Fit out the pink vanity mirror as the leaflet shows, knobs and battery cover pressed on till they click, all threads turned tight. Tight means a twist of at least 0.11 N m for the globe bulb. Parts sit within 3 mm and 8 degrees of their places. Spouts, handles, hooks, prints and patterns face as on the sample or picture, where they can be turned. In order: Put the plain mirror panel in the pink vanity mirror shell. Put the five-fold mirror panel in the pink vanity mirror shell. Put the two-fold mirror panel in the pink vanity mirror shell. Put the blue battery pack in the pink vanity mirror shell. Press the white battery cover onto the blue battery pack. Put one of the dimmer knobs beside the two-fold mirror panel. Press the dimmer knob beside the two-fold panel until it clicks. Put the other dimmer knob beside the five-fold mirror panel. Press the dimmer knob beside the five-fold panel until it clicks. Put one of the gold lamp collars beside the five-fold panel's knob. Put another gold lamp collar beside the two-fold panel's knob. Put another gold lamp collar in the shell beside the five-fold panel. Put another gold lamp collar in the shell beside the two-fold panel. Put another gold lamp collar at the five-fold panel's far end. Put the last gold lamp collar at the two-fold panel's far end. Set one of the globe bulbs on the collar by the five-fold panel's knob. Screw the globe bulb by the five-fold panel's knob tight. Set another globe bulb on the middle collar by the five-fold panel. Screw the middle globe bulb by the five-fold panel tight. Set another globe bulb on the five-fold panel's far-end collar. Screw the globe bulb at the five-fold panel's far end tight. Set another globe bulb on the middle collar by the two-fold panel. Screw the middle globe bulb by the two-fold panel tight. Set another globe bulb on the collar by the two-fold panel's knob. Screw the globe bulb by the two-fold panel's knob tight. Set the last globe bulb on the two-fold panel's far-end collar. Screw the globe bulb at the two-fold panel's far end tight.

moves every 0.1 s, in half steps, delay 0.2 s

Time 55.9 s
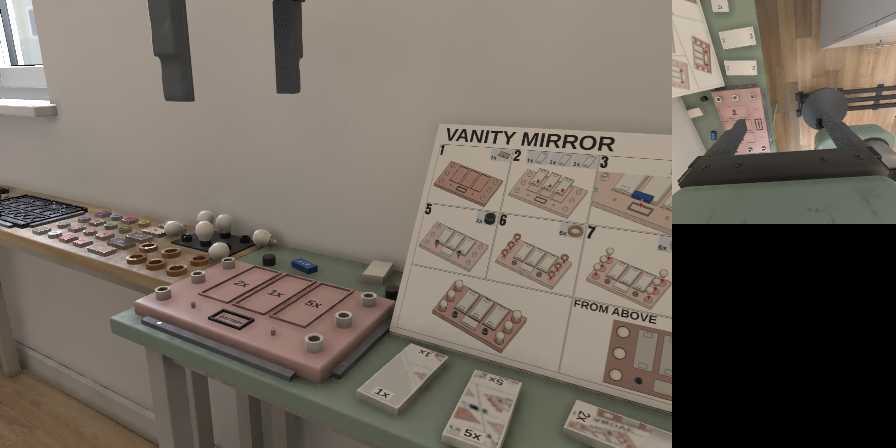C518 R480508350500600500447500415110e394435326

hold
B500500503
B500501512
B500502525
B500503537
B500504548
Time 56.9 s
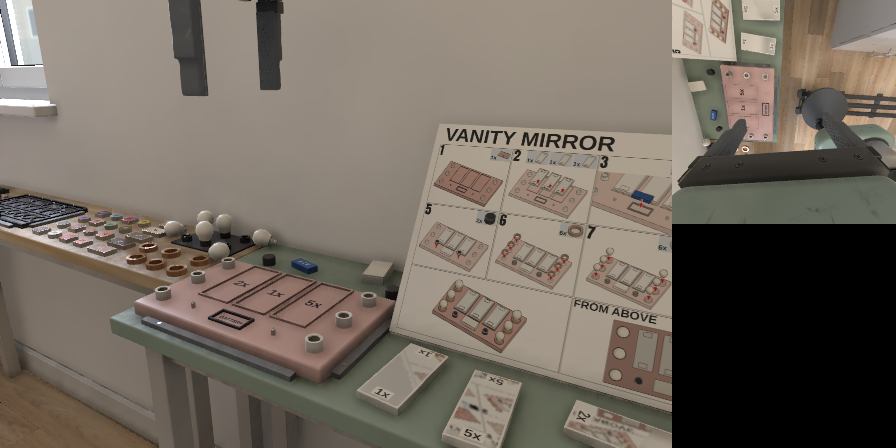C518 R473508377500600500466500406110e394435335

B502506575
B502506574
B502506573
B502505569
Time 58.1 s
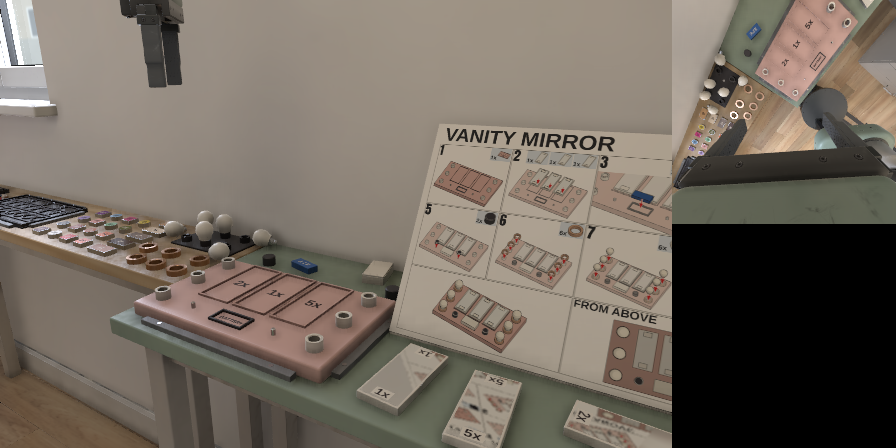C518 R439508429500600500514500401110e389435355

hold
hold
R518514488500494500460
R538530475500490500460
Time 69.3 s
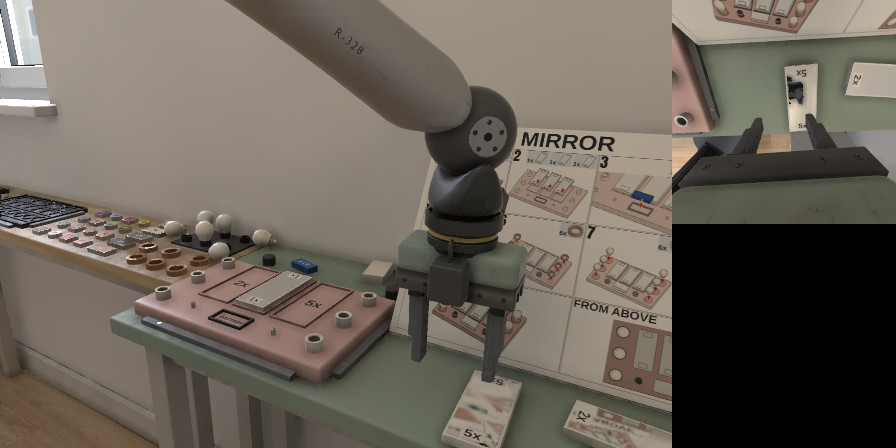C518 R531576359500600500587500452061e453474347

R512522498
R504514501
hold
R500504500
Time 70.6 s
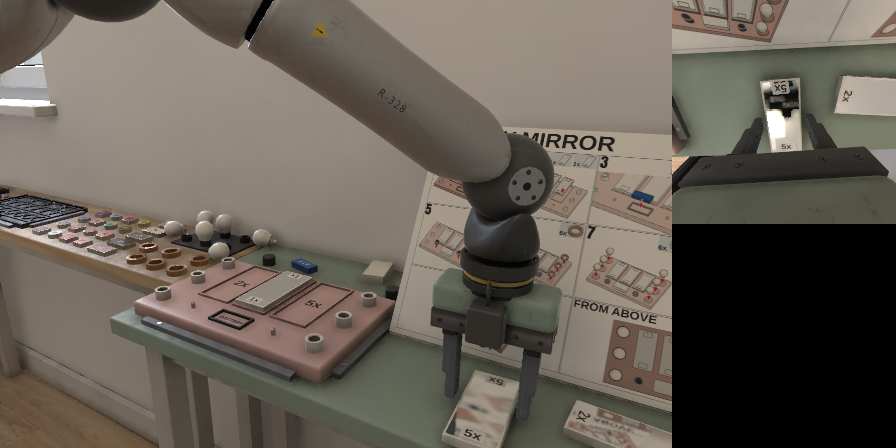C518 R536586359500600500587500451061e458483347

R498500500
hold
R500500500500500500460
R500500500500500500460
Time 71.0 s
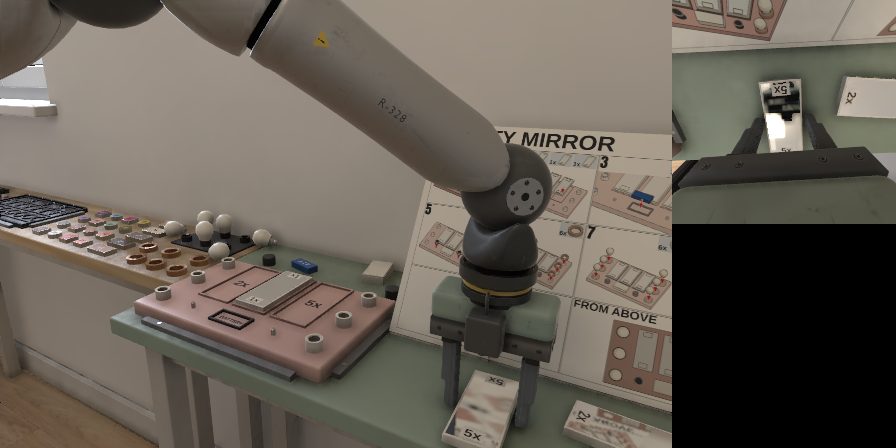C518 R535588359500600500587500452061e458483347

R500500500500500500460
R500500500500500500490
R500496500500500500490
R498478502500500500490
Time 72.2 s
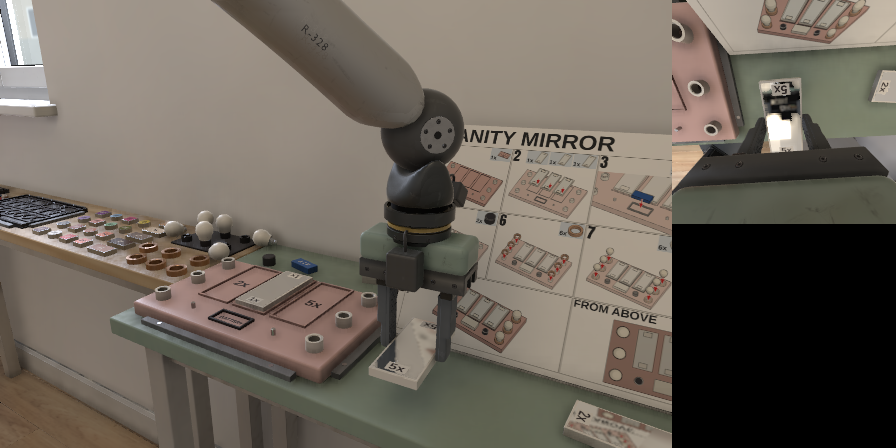C518 R513576373501600500587499450051e443463353

R425498586
R438498594500502500500
R450498598500502500500
R461498593502502500500
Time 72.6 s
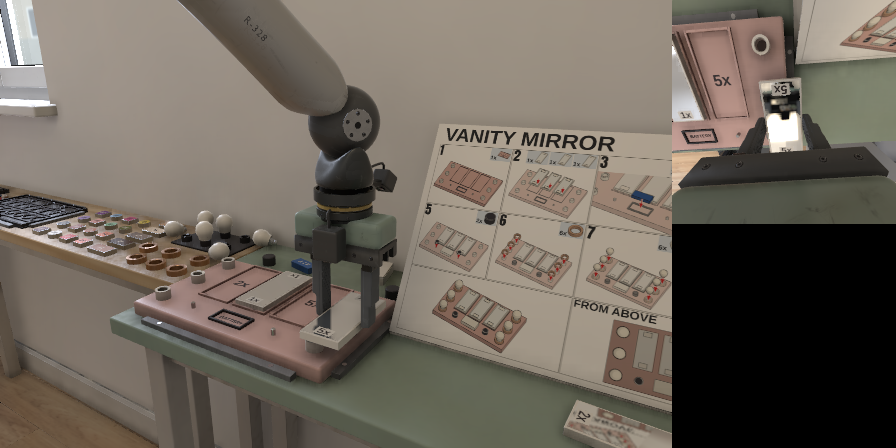C518 R497576391500600500586499449051e434458362

R468500582502502500500
R478508557
R487518535
R496518514
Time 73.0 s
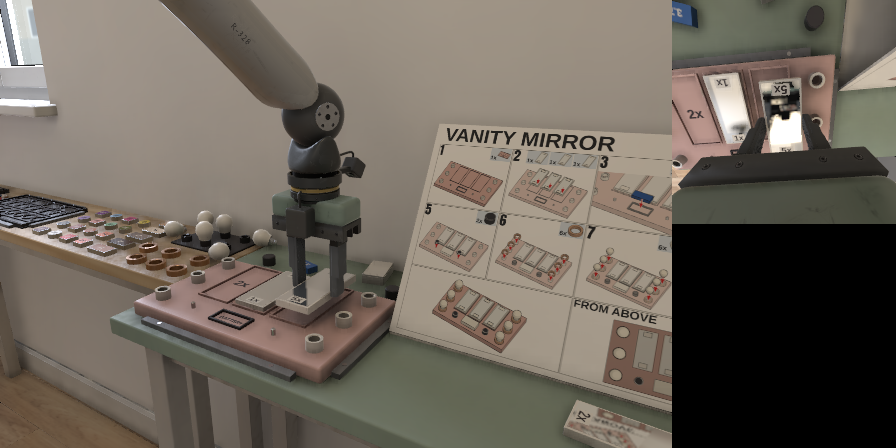C518 R490576409500600500585500448051e431460371

R499512504
R500506500
hold
R500500500
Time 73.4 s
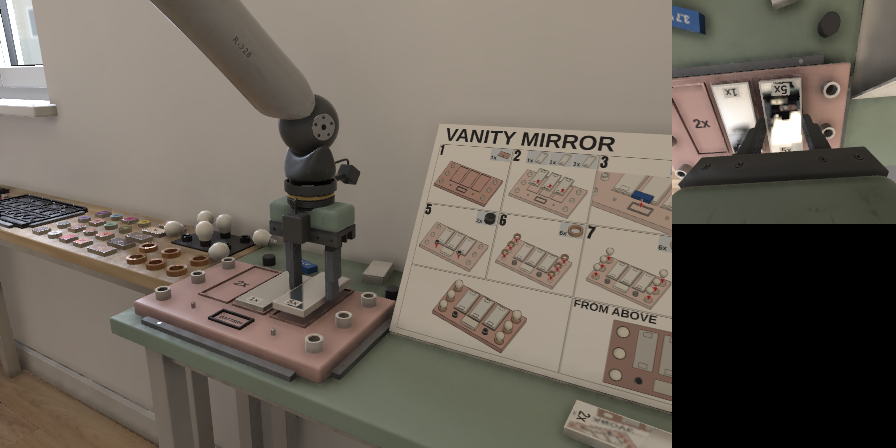C518 R489579411500600500585500448051e432462372

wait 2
R500506500
R500512498
R500514498
R500512500
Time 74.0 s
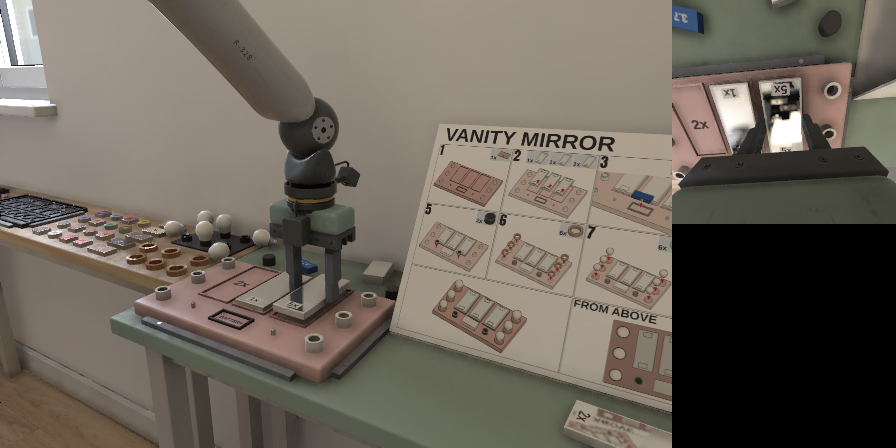C518 R489580411500600500585500448051e432462373

hold
hold
hold
R500500500500500500510
hold
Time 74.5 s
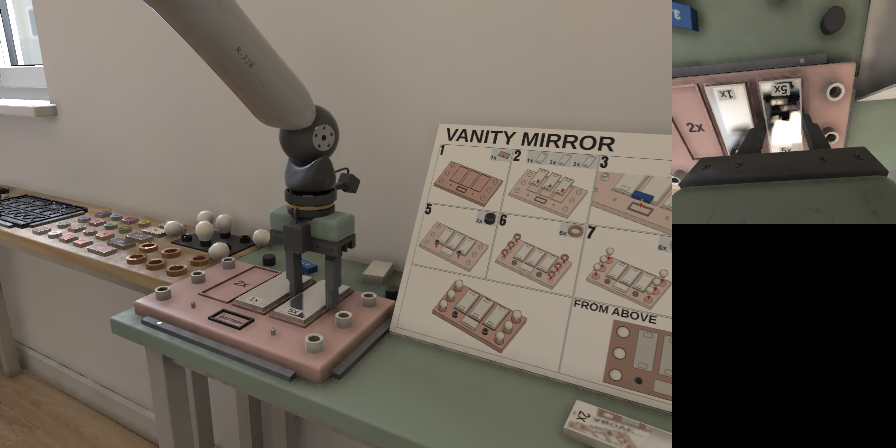C518 R489582411500600500585500448051e433463373

hold
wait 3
R500476500500502500500
R502452498498510500500e476478499
R509454493497538495500
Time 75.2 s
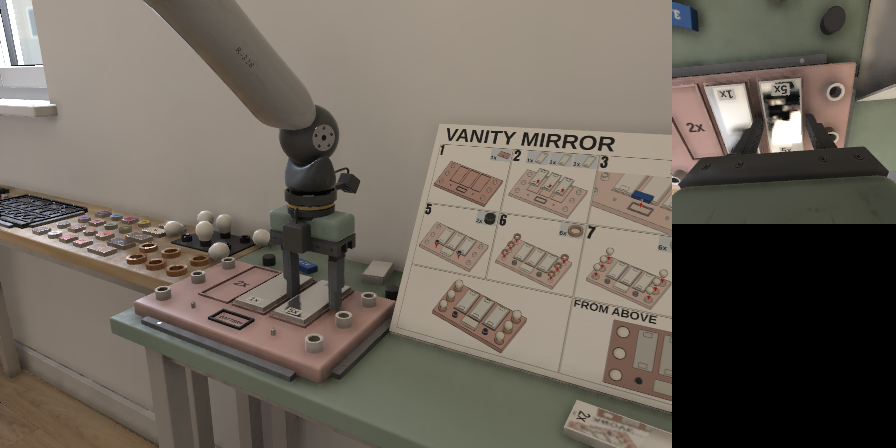C518 R489582411500600500585500448061e432462372

R516470488497566493500
R518486484497578492500
R521494483497582490500
R527500478500584488500
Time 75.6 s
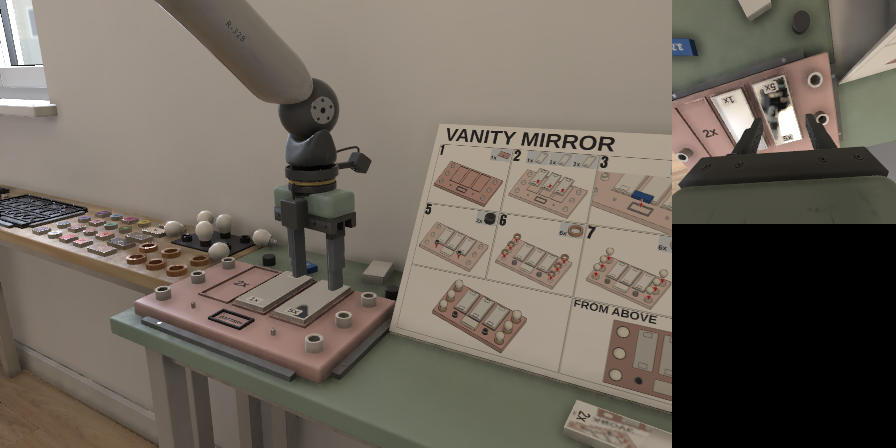C518 R491573409503600498562496422061e426459376

R541502467500584488500
R562504450502578488500
R582504435502568488500
R593502424501550490500
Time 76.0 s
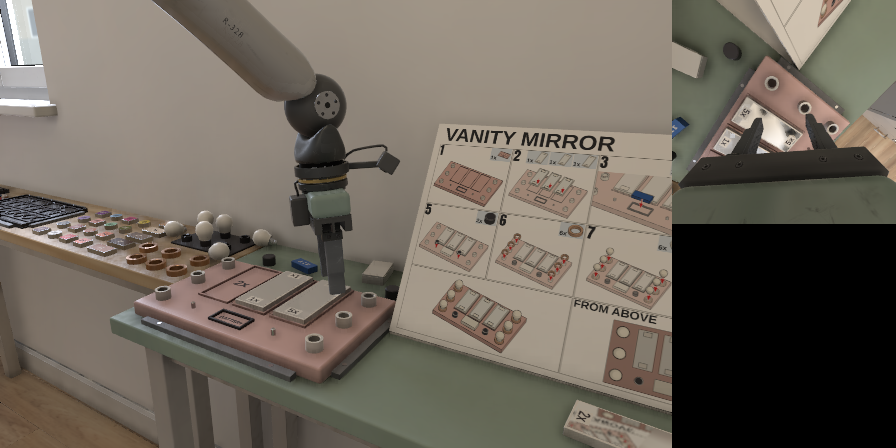C518 R499573403509599493503493400061e426462380

R598504423501532494500
R598504421501524494500
R598504421501522494500
R596502423503520494500
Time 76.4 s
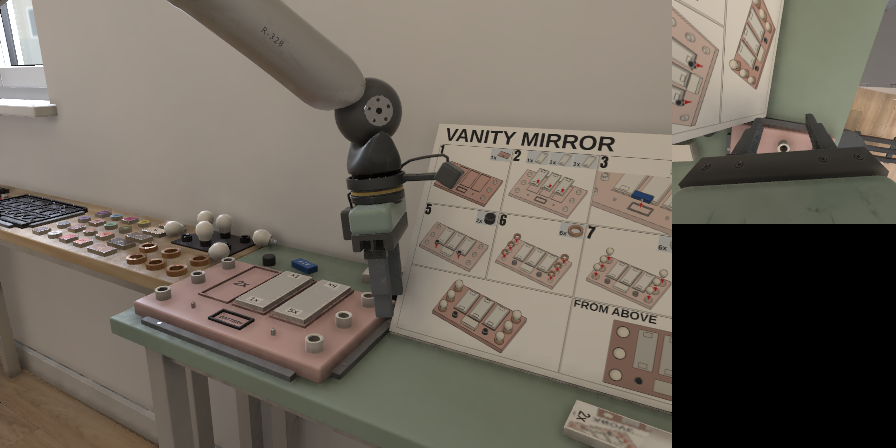C518 R522574384513599490466495406061e438470376

R598504423503520496500
R598504423501522496500
R596506423501520494500
R587504427503518494500
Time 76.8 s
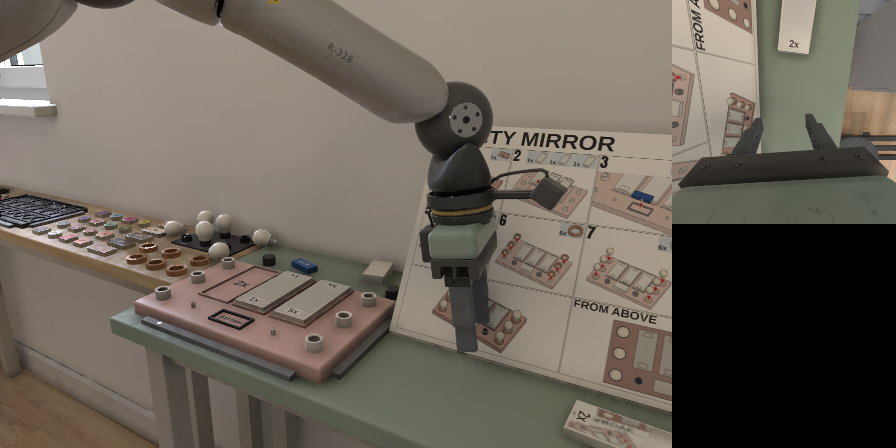C518 R541574369514598489453497412061e452483367

R577504438503516494500
R554516459501512496500
R529528478
R513522492500502498500
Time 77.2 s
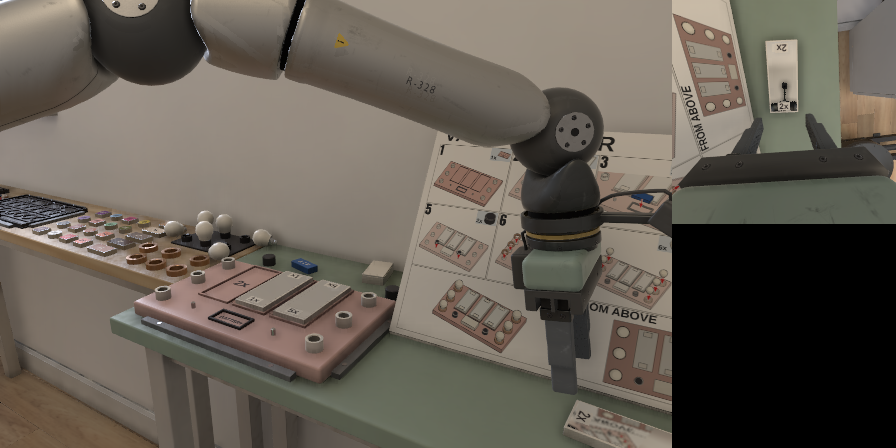C518 R559576354515598488441500419061e463499357

R505512497
R500504502
R500504502
hold
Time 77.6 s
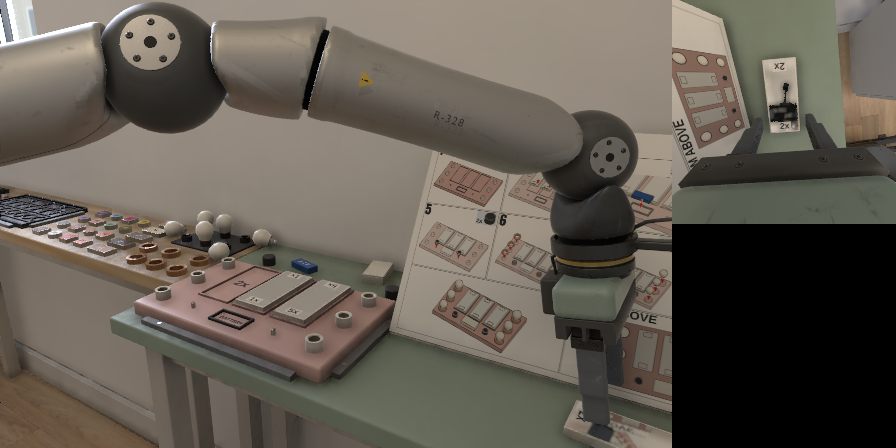C518 R561580352516598488440500420061e464503355

hold
hold
R500518500
R500534500
R500536500
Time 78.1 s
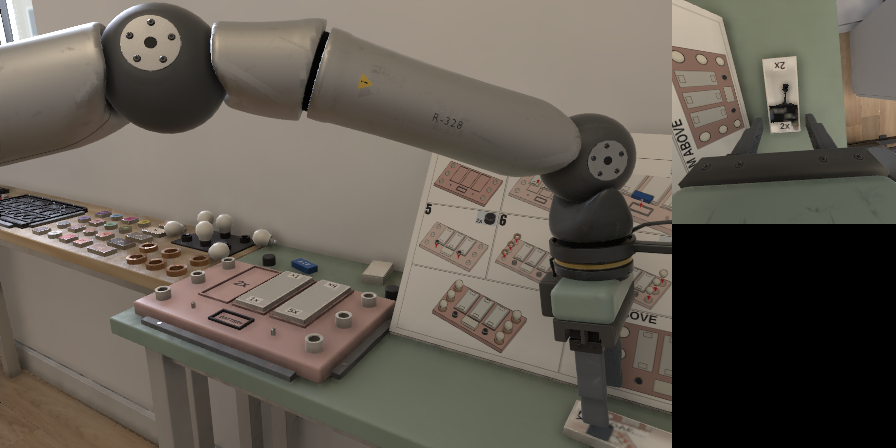C518 R562580352516598488440500420061e464504355

R500522500
R500512500
hold
hold
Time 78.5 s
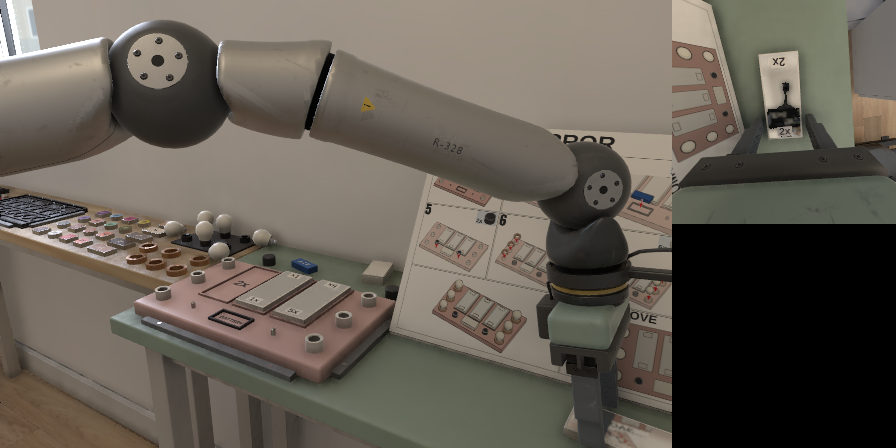C518 R561587352516598488440500420061e465507356

hold
R500500500500500500460
R500500500500500500460
R500500500500500500460
R500500500500500500490
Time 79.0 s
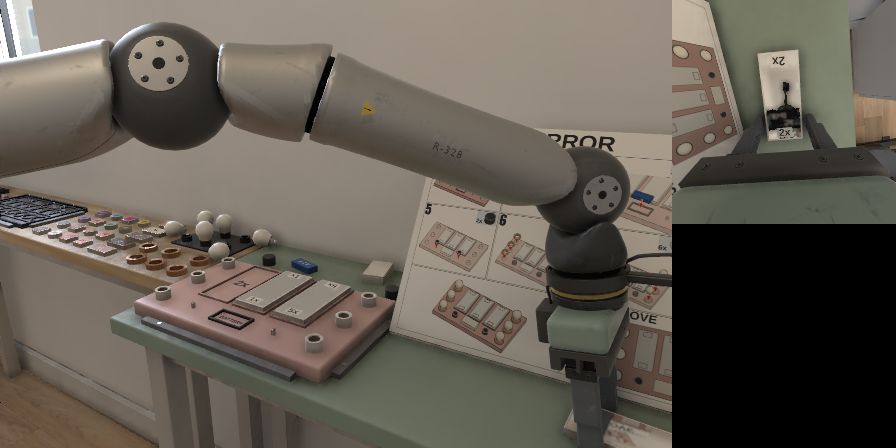C518 R561587352516598488440500420051e465507356

R500486502500500500490
R498464502500500500490
R483444508500494500500
R459434518500484502500e464414529
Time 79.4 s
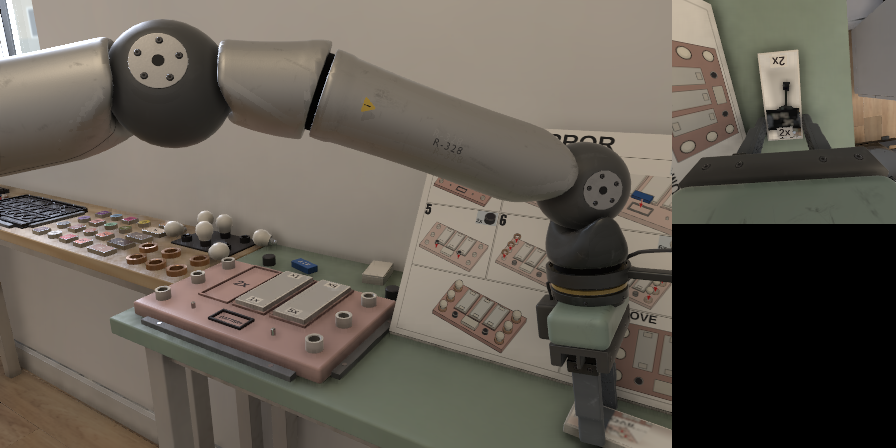C518 R561584352516598488440500420051e464504356

R431444533499474504500
R407472543499466506500
R392492547501462506500
R388498549501460506500
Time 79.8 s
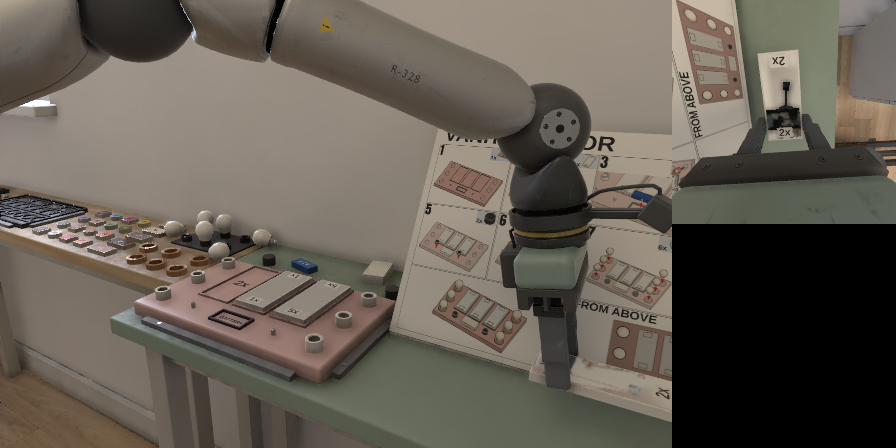C518 R547573359516598491456499410051e454483363

R388500549501460504500
R390502551501460504500
R390500551499460504500
R391500553499458504500
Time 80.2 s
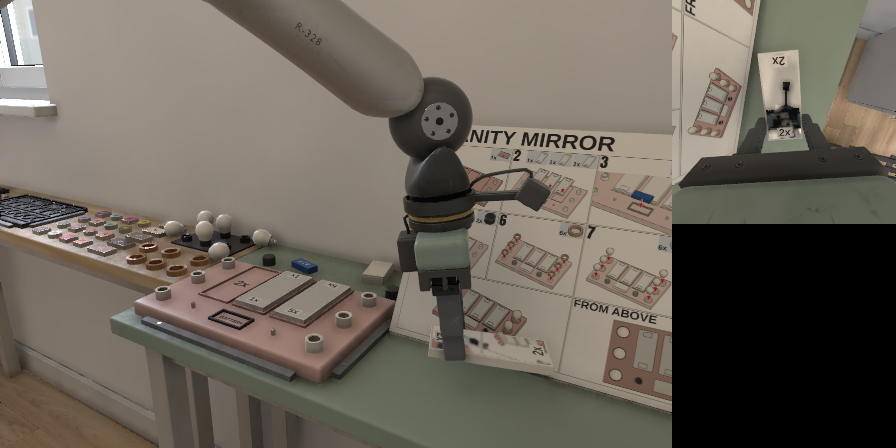C518 R523573370515599497485499401051e439465365

R393500558502456502500
R396500562502456502500
R400500567502456502500
R403500571502454500500
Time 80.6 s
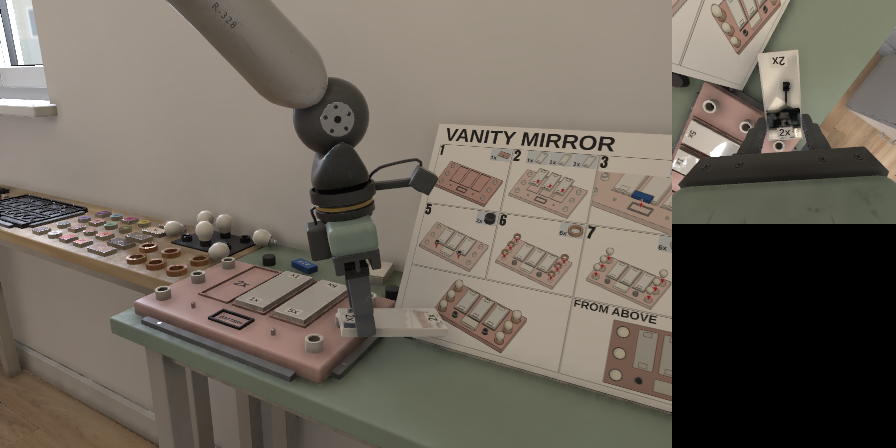C518 R496573385514599503523500403051e427454364

R407500576502450500500
R410500580502450498500
R412500582504450499500
R410500582505450497500
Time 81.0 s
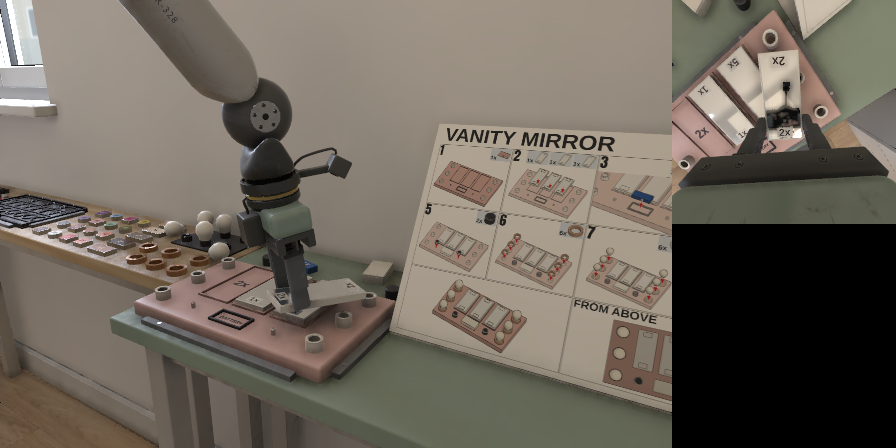C518 R479573400512599509553501415051e418448365

R416500579503452496500
R425502572503456496500
R444512555503468496500
R467526532502482498500
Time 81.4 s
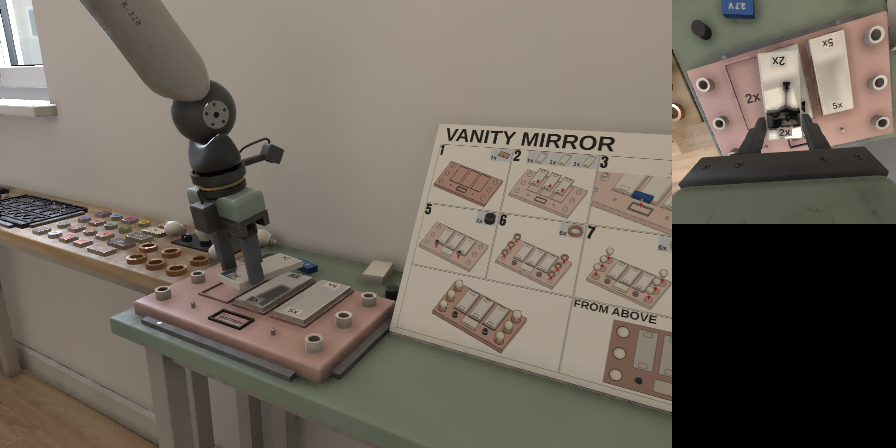C518 R460573417511598515580500440051e412446368

R484530514502492500500
R495520503
R500508500
R502504498500500500500
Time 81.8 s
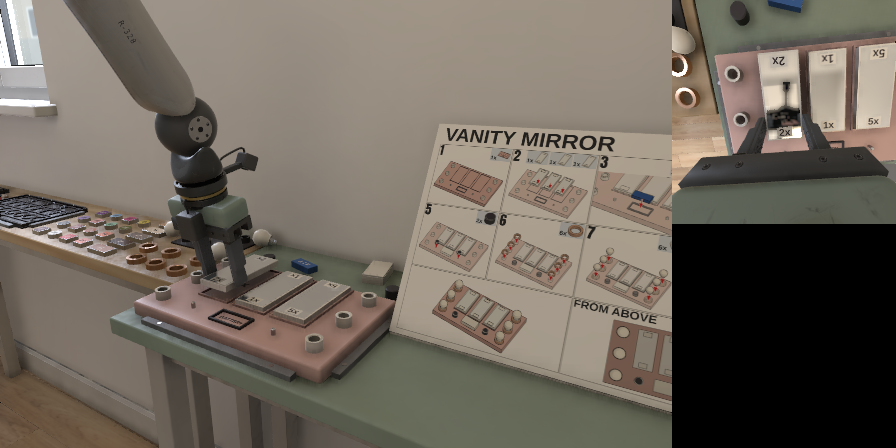C518 R455578421510598517585500448051e413448371

hold
R500500500
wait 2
R500506500
R500510500
R500512500
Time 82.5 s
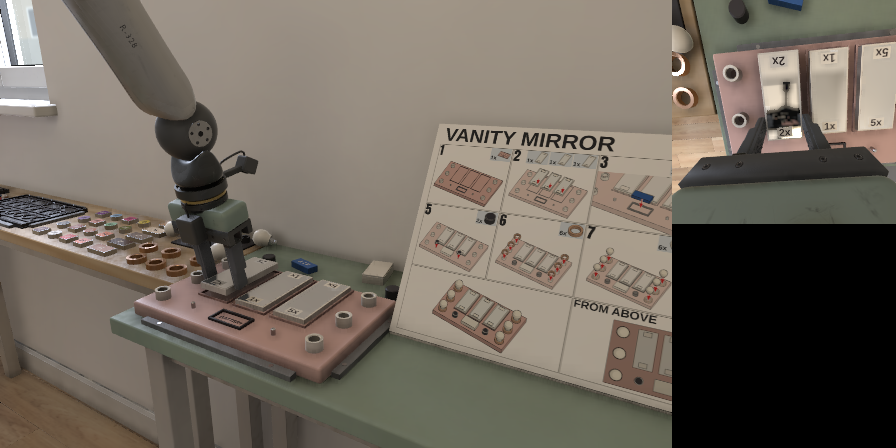C518 R456579421510598517585500448051e414449371

R500510500
R500506500
R500502500
hold
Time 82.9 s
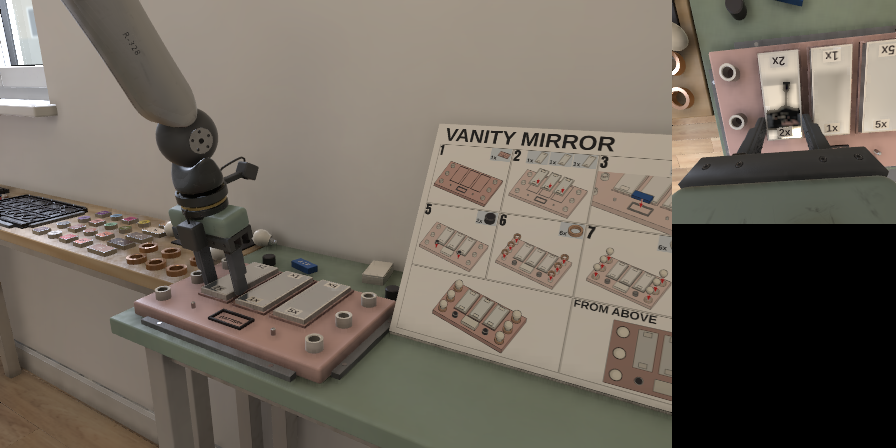C518 R455582421510598517585500448051e415450372

hold
R500502500500500500510
R500502500500500500508
hold
R500500500
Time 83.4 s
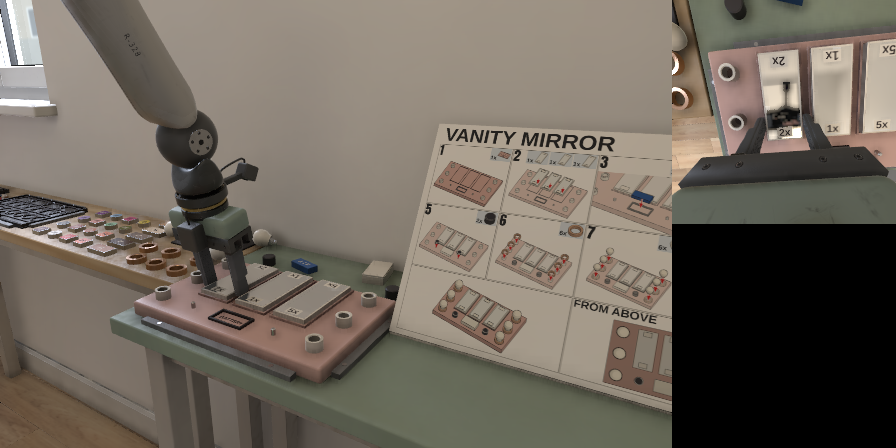C518 R455582421510598517585500448061e415450372

hold
hold
R500480502
R505460507
R524456530495506503500
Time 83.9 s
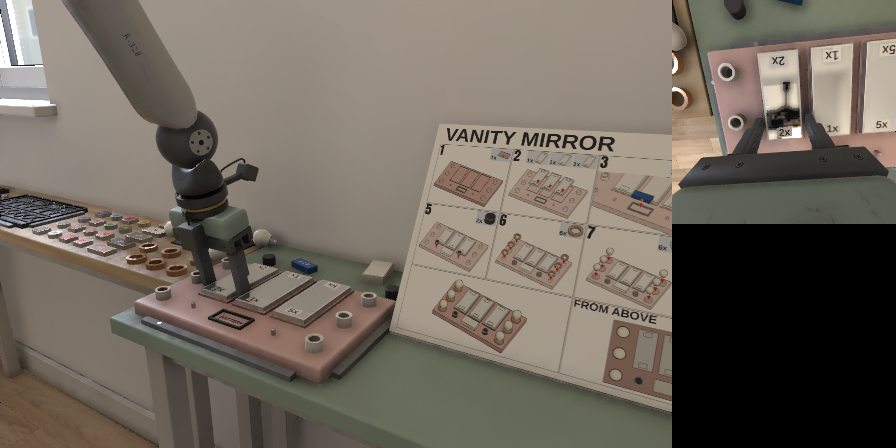C518 R456580421510598517585500448059e414449372

R543470556493514507500
R556488577491518509500
R563500582491520509500e528560573
R565508584489522509500
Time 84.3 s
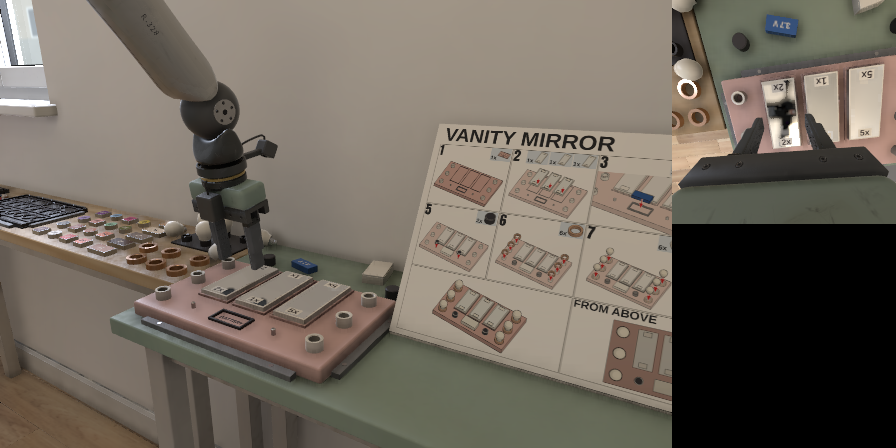C518 R464573432507599512580501440059e415453377

R563508584489522509500
R558508575491518507500
R550510564493514505500
R532518543496510501500
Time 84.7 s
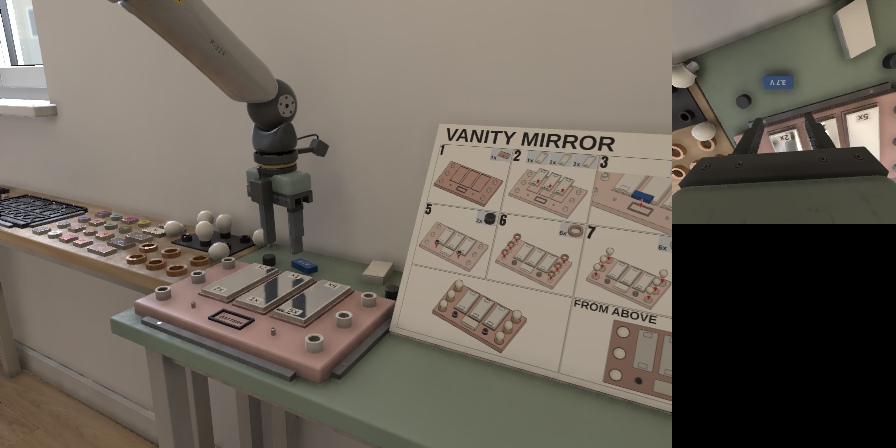C518 R477575450501600502570501429059e423470392

R519526523498506500500
R507520509
R504512503
R500506500
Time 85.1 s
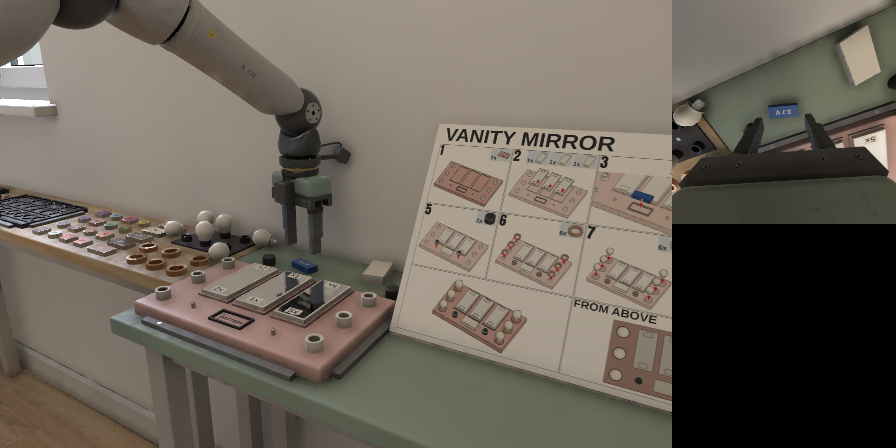C518 R482580456500600499566500425059e426480398

hold
hold
hold
R500518500
R500534502
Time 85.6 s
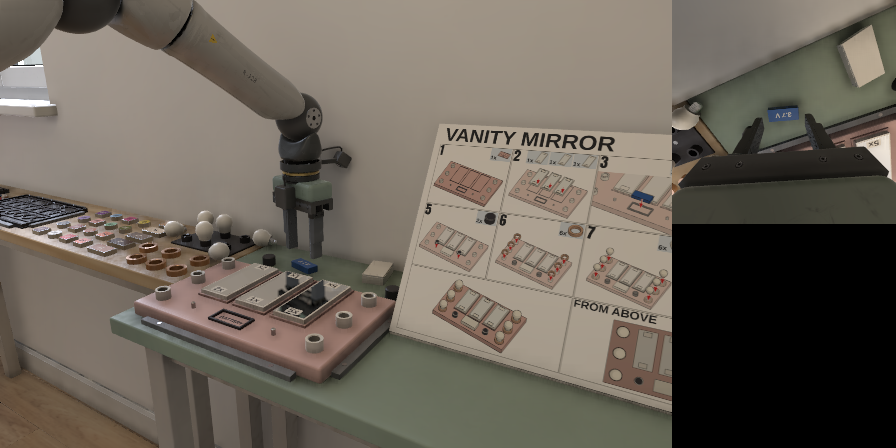C518 R482580456500600500566500425059e426480398

R500534502
R500524500
R500512500
R500504500
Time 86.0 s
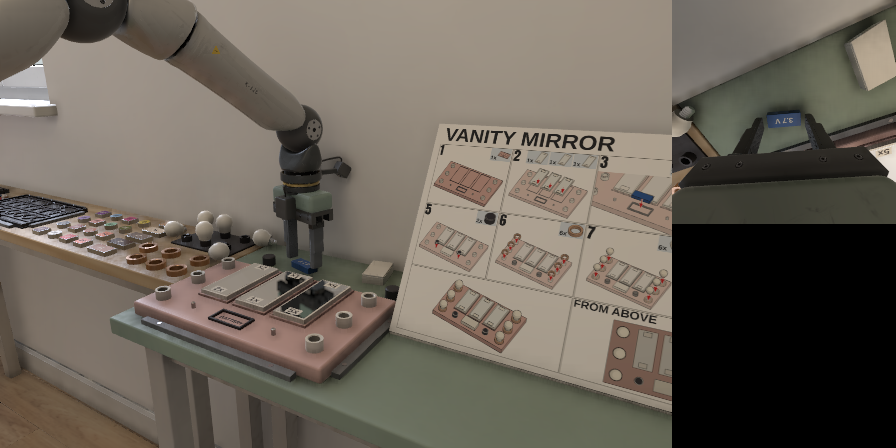C518 R482586456500600500566500425059e427484399

hold
hold
R500500500500500500460
R500500500500500500460
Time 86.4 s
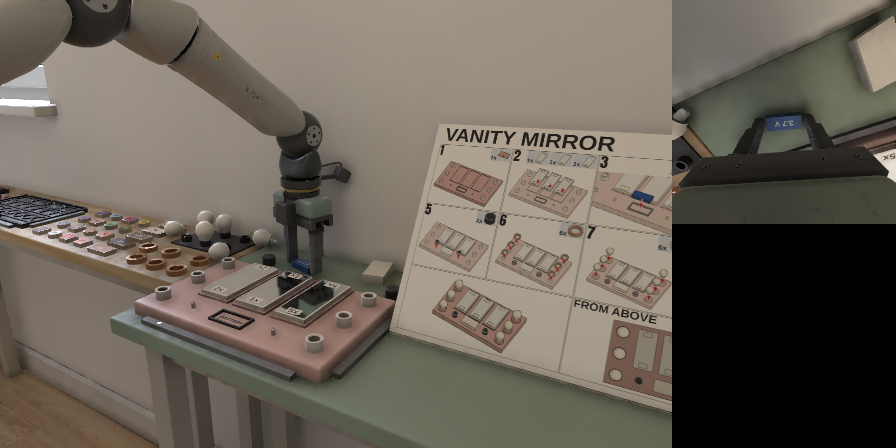C518 R482587456500600500566500425059e428484399

R500500500500500500490
R500500500500500500490
R500496500500500500490
R500476498500502500500
R499456494500508500500
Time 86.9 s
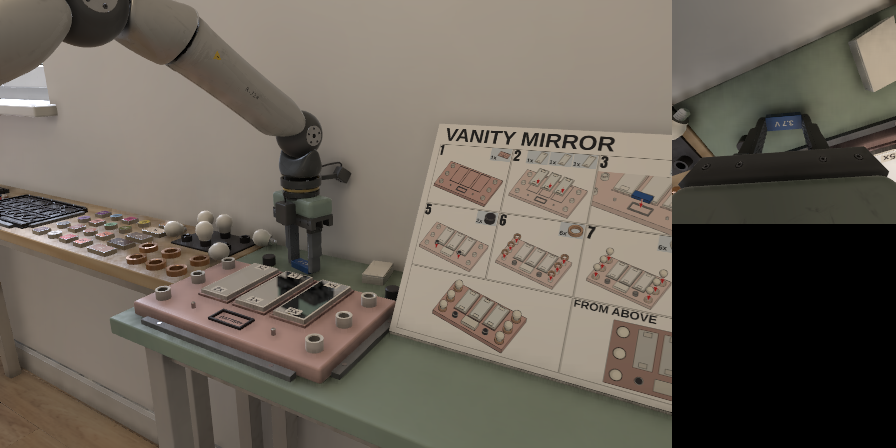C518 R482587456500600500566500425049e427484399

R493448479500532500500
R486454460500558502500
R481470449500572502500
R480490445500580500500
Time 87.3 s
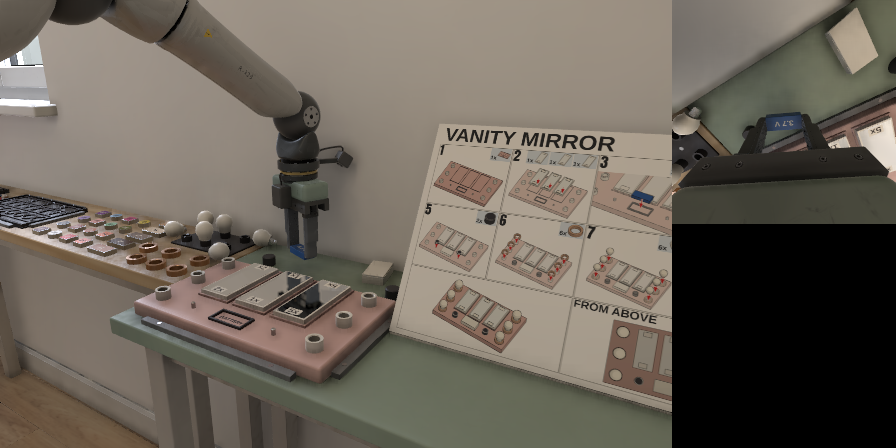C518 R481577451500600500546500411049e424475396

R480500443500582500500
R478498440500582500500
R480498441498584500500
R480500443498584500500
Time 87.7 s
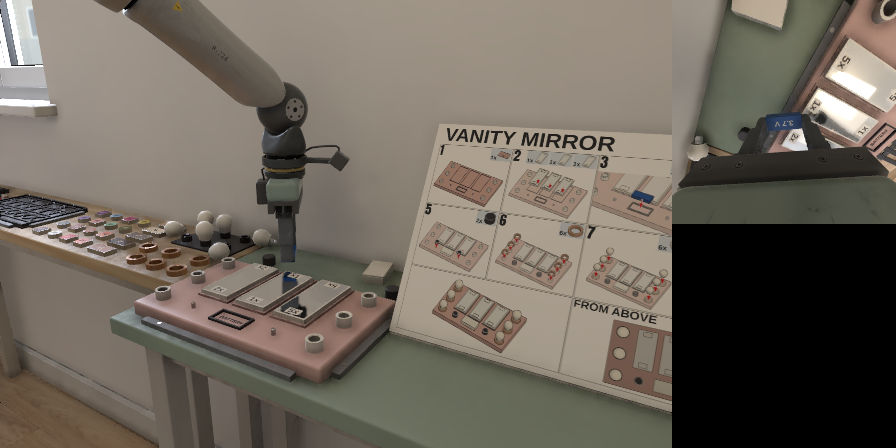C518 R476576439500600501486501401049e417466393

R480500443500582500500
R480498443500582500500e466478495
R480498443500582502500e468482499
R480498445500582500500
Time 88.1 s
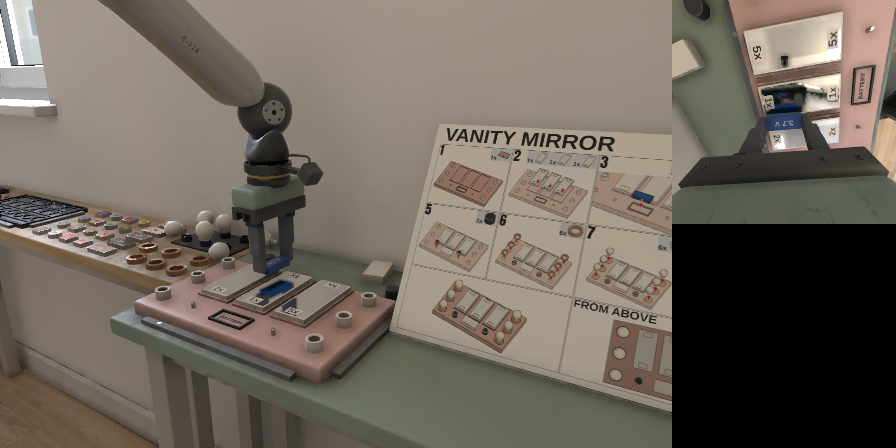C518 R471576426500600500430500429049e409460391

R480498443500584500500
R480500443500584500500
R482500441500582500500
R480498443498580502500
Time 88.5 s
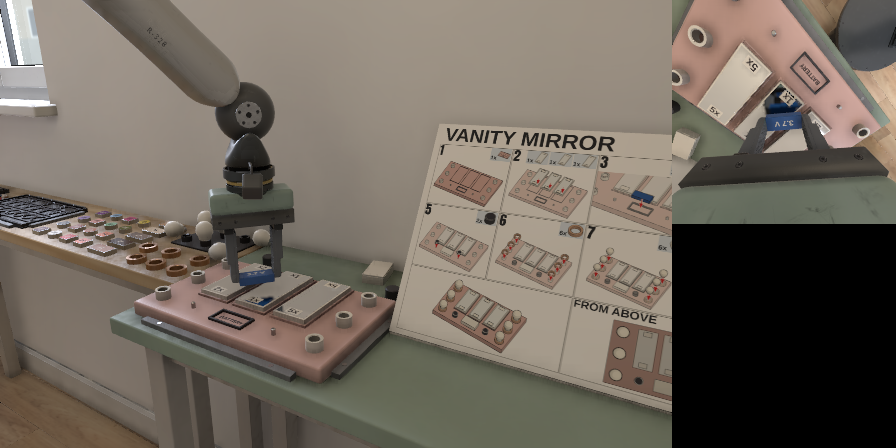C518 R467575413500600501401500485049e403456390

R481498449498574502500
R484502455500564500500
R488510468500546500500
R493518481500528500500
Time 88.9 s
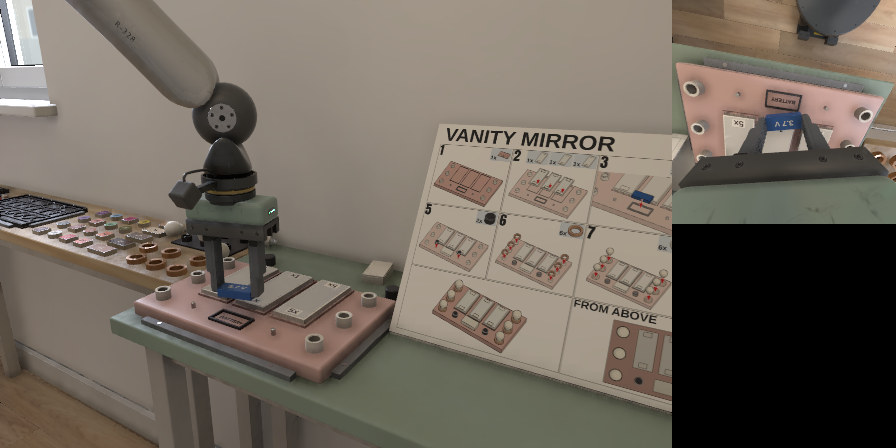C518 R463575402500600500409500540049e399454389

R497518492498514500500
R500512498
R500506500
R500504500
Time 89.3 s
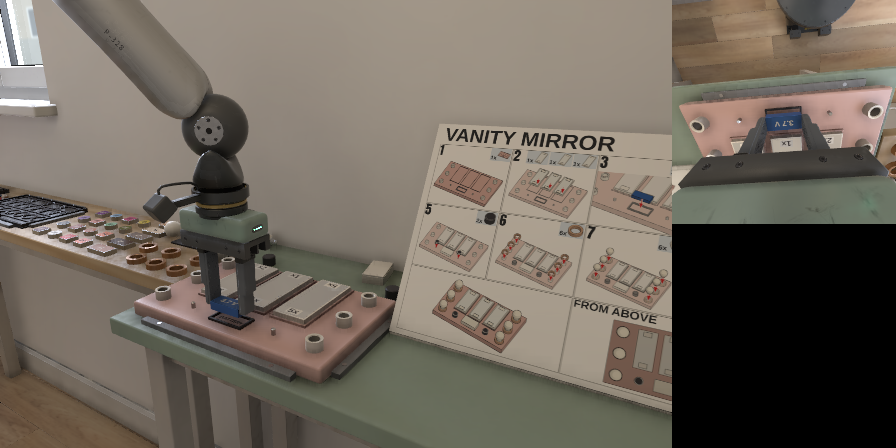C518 R462579399500600499415500553049e399455391

hold
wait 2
R502502500
R502506500
R500510500
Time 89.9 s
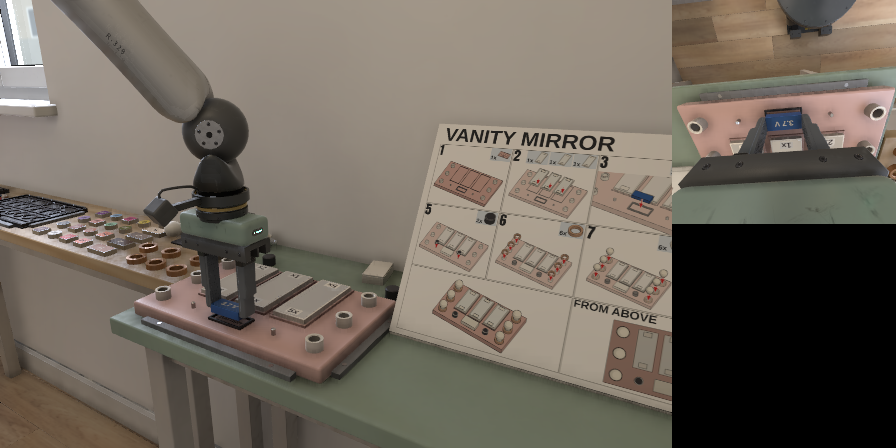C518 R462579399500600500415500552049e400456391

R500512502
R500516500
R500518500
R500518500
